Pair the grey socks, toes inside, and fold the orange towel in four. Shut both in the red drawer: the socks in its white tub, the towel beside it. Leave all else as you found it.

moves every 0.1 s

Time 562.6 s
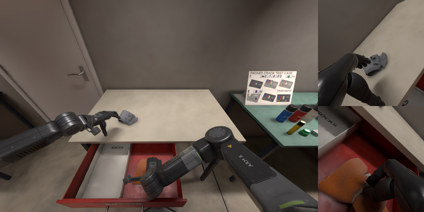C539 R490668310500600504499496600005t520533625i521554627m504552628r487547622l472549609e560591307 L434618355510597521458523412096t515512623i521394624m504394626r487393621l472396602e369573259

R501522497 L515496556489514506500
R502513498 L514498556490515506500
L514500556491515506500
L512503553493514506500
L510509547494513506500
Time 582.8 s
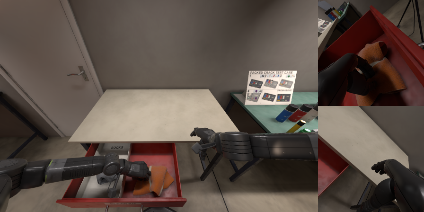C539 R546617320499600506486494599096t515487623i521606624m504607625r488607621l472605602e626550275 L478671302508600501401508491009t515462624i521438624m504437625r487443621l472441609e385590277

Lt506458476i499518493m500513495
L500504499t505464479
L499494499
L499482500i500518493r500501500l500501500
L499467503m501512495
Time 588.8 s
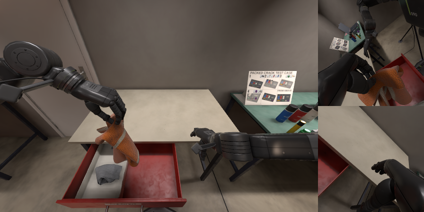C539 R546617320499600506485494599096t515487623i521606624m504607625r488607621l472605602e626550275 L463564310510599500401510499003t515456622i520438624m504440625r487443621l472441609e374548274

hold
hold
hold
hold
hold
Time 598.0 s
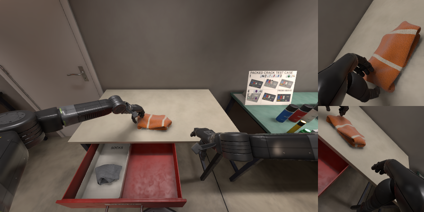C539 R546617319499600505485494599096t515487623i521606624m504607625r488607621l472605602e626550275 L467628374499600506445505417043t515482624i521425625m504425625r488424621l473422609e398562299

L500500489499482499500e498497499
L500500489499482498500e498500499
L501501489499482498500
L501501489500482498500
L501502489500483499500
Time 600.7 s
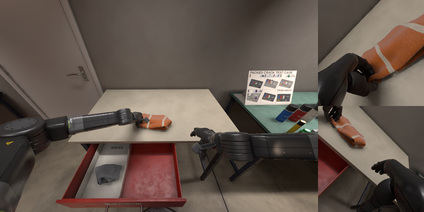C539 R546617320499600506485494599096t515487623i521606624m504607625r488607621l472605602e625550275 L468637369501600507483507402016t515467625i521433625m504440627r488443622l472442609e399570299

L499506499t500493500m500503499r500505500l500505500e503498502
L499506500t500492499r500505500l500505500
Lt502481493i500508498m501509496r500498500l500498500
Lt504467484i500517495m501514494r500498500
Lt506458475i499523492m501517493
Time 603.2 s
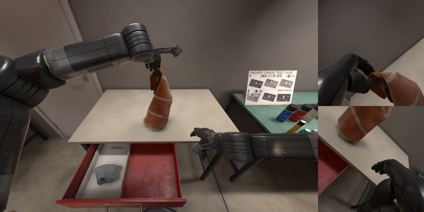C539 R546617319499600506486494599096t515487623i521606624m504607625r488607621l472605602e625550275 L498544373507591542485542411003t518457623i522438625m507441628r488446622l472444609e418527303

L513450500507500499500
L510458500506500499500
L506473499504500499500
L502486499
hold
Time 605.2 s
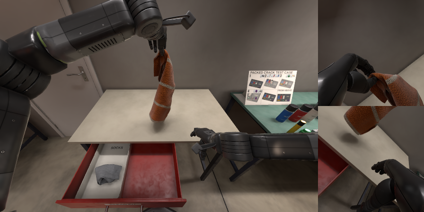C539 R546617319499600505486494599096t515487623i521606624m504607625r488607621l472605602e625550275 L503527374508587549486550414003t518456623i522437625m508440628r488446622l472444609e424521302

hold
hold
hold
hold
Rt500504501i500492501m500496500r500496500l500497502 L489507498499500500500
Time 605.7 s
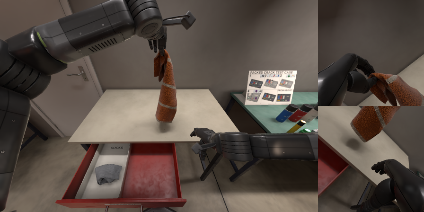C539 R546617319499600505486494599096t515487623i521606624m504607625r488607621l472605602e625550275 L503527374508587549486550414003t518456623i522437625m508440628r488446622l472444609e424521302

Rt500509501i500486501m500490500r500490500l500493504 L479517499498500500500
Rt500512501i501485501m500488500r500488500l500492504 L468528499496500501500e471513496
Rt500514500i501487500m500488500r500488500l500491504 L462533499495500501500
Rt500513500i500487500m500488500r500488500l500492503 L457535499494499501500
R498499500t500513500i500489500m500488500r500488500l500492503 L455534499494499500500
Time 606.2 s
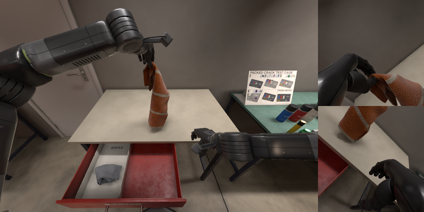C539 R546617319499600505485494599067t515505624i521584625m504590625r488590621l472593608e625550275 L488541374507590543485544411003t518456623i522438625m508441628r488446622l472444609e410528300

R492499506t500512500i500495500m500488500r500488500l501490502 L453532499495499500500
R483499514499500500500t500505500i500497500m500495500r500495500 L451531499495499501500e463518483
R473499523t500503500m500495500r500495500 L449532499495499501500e465517481
R466499528500501500500t500502500i500498500m500499500l500496500 L449532499495499501500e467516479
R462500531t500513498i500492499m500496499 L451533499495499501500
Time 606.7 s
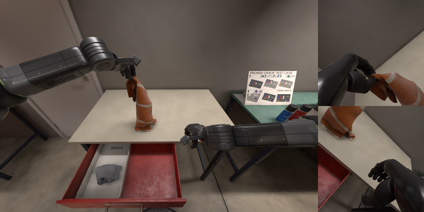C539 R537617328499600505486495599047t515515624i521577625m504578625r488578622l473582610e616549287 L464558374505593535486536408003t518457623i522438625m508441628r488446622l472444609e392538292

R462500532500501500500t500501500i500499500m500499500 L452534498494498501500
R462499532500501500500i500502500 L455534497495498500500
R463499531500501500500e459496529 L458534497495498500500
R463499531500501500500 L460536497495497501500
R464499532500501500500 L462536497496497501500
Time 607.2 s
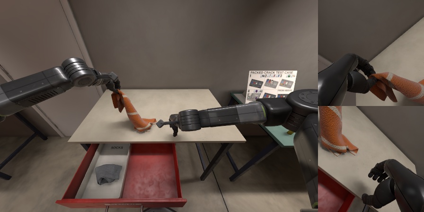C539 R518617344500600504488496599045t515517624i521577625m504577625r488577622l473580610e597547303 L442575373503596527490527404003t518457623i522438625m508441628r488446622l472444609e381547282

R465500532500501500500 L462537496496497501500r500501500
R465499532 L463536496496497500500e487511483
R464499531501501500500 L463536496495497500500e489509484
R465500530500502500500 L464535496495497500500
R471498525 L469529497497498501500
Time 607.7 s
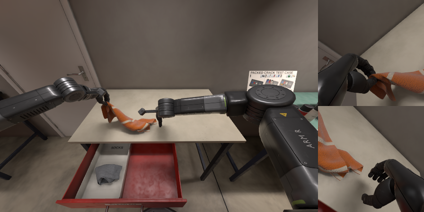C539 R500618361500600503490497599045t515517624i521577625m504577625r488577622l473580610e576549311 L423595371502598519494519402003t518457623i522438625m508441628r488447622l472444609e374554273

R479499519 L477524497498498501500
R489499511501500501500 L488512498
L497503498499500500500
hold
hold
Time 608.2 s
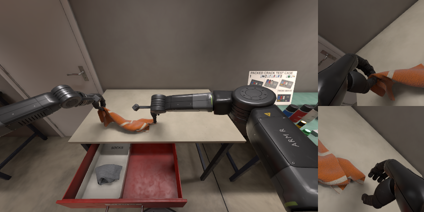C539 R494618366500600503490497599045t515517624i521577625m504577625r488577622l473580610e569551313 L416602370501599517495517402003t518457623i522438625m508441628r488447622l472444609e373556271

hold
hold
hold
L502497500
L503497500
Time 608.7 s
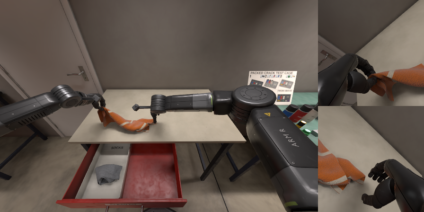C539 R494618366500600503490497599045t515517624i521577625m504577625r488577622l473580610e569551313 L416602371501599517495517402003t518457623i522438625m508441628r488447622l472444609e373556271

R502499500
hold
hold
hold
hold
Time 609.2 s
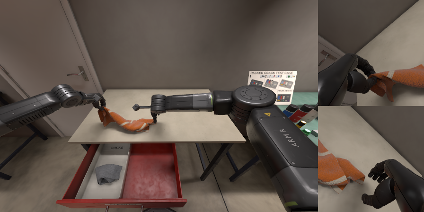C539 R494618367500600503490497599045t515517624i521577625m504577625r488577622l473580610e569551313 L416602371501599517495517402003t518457623i522438625m508441628r488447622l472444609e373556271

hold
hold
hold
hold
L495487499501500500500
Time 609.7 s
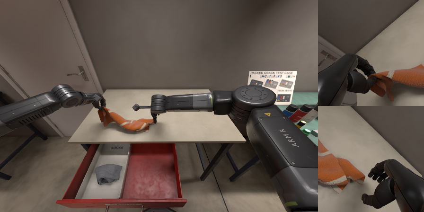C539 R494618367500600503490497599045t515517624i521577625m504577625r488577622l473580610e569551313 L416602371501599517495517402003t518457623i522438625m508441628r488447622l472444609e373556271

L489475498502500500500
L482461498503500500500
L478456498503500500500
L476450498504500500500
Re500500500 L476451498504500500500e496487490
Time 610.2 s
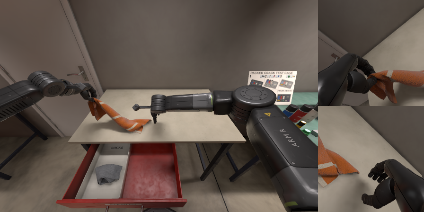C539 R494618367500600503490497599045t515517624i521577625m504577625r488577622l473580610e570551313 L407584371501598522495522403003t518457623i522438625m508441628r488447622l472444609e371552266

L474452498503499500500
L469457498503499500500
L461470498502498500500
L454487498
L450505499499497500500
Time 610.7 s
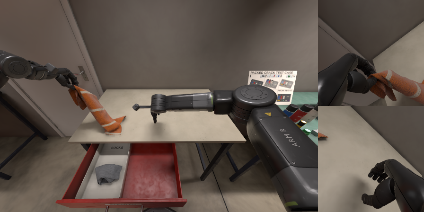C539 R494618367500600503490497599045t515517624i521577625m504577625r488577622l473580610e569550313 L389567370501597526497526403003t518457623i522438625m508441628r488447622l472444609e369548262

R499499499 L452518499498497500500
R490499499 L457529499498497500500
R480499498500499500500 L462535499498498501500
R469499498500497500500 L467540499497499501500e499508498
R464498499500497500500 L471543499497500500500e500507501
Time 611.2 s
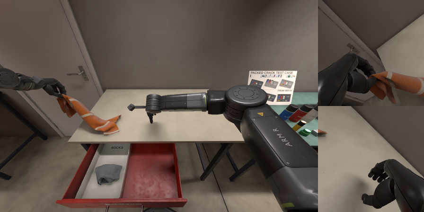C539 R487618366500600503489497599045t515517624i521577625m504577625r488577622l473580610e563551314 L368582370500598522501522402003t518457623i522438625m508441628r488447622l472444609e368553259

R462498499501497500500 L473544499497500500500
R461499498501497500500 L474544498
R462499498500497500500e465514498 L478535499498500500500
R462498498500497501500e465522497 L483527499
R467499498e470524495 L491515499
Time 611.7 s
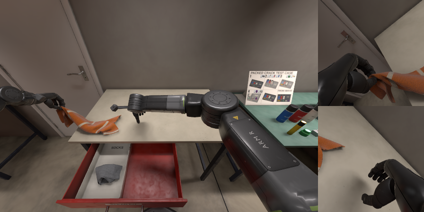C539 R467618366500600503483497599045t515517624i521577625m504577625r488577622l473580610e546556314 L355602370500598518500517402003t518457623i522438625m508441628r488447622l472444609e369557262

R474499499501498500500e474519494
R485499498e482511496
hold
hold
hold
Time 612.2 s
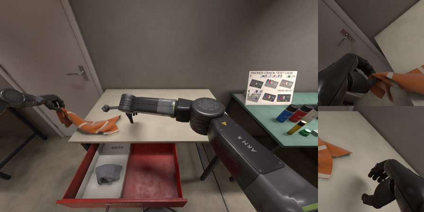C539 R459618366500600503482497598045t515517624i521577625m504577625r488577622l473580610e539561312 L354604370500598518501518402003t518457623i522438625m508441628r488447622l472444609e369558262

hold
hold
hold
L502498499
hold
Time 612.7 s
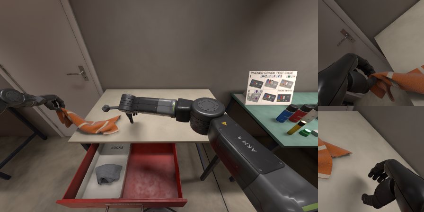C539 R459618366500600503482497598045t515517624i521577625m504577625r488577622l473580610e539561312 L354604370500598518501518402003t518457623i522438625m508441628r488447622l472444609e369558262

hold
L502498498
hold
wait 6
L502498500
L504498502 B500500502
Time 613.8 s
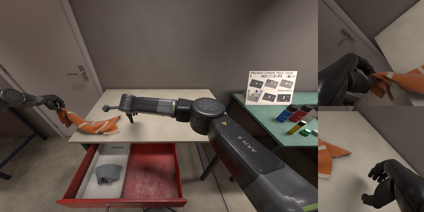C539 R459618366500600503482497598045t515517624i521577625m504577625r488577622l473580610e539561312 L355604370500598518501518402003t518457623i522438625m508441628r488447622l472444609e369558262

L507498505499501500500 B500500505
L510498507500502500500 B500500509
L514498511500502500500 B500500512
L516499513500503500500 B500500515
L520498517500504500500 B500500517
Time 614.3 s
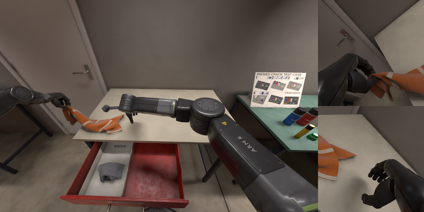C539 R459618366500600503482497598045t515517624i521577625m504577625r488577622l473580610e540561312 L360604376501599517497517402003t518457623i522438625m508441628r488447622l472444609e372558267

L522498518500504500500 B500500519
L525498520500504501500 B500500521
L526498520500504501500 B500500522
L527498520500505500500 B500500523
L527498520500505500500 B500500524
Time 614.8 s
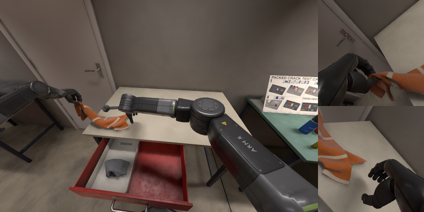C539 R459618366500600503482497598045t515517624i521577625m504577625r488577622l473580610e540561312 L373604386502599517489517402003t518457623i522438625m508441628r488447622l472444609e378559278

L527499519501504500500e515499522 B500500523
L527498519501504500500 B500500522
L526497517500504500500 B500500521
L525498515500504500500 B500500520
L522498512500503500500 B500500517
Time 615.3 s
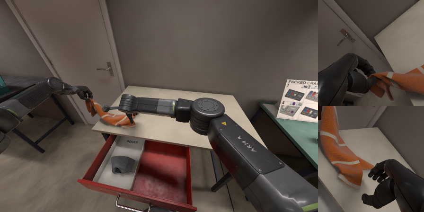C539 R459618366500600503482497598045t515517624i521577625m504577625r488577622l473580610e540561312 L385604396503599517482517403003t518457623i522438625m508441628r488447622l472444609e385559287

L519498510500503500500 B500500515
L515498508 B500500511
L511499505500502500500 B500500508
L507498502 B500500505
L503498500
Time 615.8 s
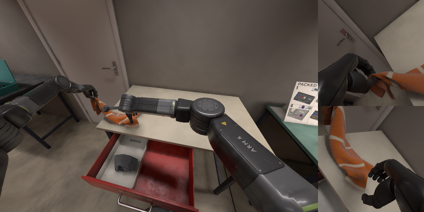C539 R459618366500600503482497598045t515517624i521577625m504577625r488577622l473580610e539561312 L390604399504599516479517404003t518457623i522438625m508441628r488447622l472444609e389559291

hold
hold
hold
hold
hold
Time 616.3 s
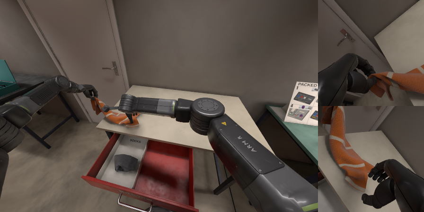C539 R459618366500600503482497598045t515517624i521577625m504577625r488577622l473580610e539561312 L390604399504599516479517404003t518457623i522438625m508441628r488447622l472444609e390559291

hold
hold
hold
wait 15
R501501502500497500500t500504500i500497500m500496500r500496500l500498500
R501504505501493500500t500505500i500495500m500495500r500495500l500497500e500510500
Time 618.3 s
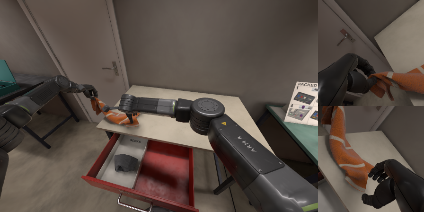C539 R459618366500600503480497598044t515517624i521576625m504576625r488576622l473579610e539561312 L390604399504599516479517404003t518457623i522438625m508441628r488447622l472444609e390559291

R501509509501489501500m500495500r500495500e502517500
R501511511501487501500t499500500i500501500m500500501l500496500e503517499
R501512513501485501500t500509498i500496499m500498499l500496500
R500513513501484501500t500501500i500498500m500498500l500501500
R500516512501485501500t501506499i500497500m500497499l500498500
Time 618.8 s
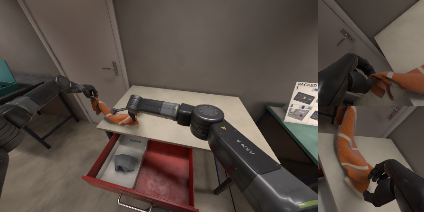C539 R459625372498600504459496591031t515525623i521571625m504571625r488571622l473575610e541568312 L390604399504599516479517404003t518457623i522438625m508441628r488447622l472444609e390559291

R500519511501486501500t501515497i500493499m500495499
R500524506501491500500t500501500i500499500m500499500
R501526503500496500500t499494502i500502501m500501501
R501524499t499490502
R501517499
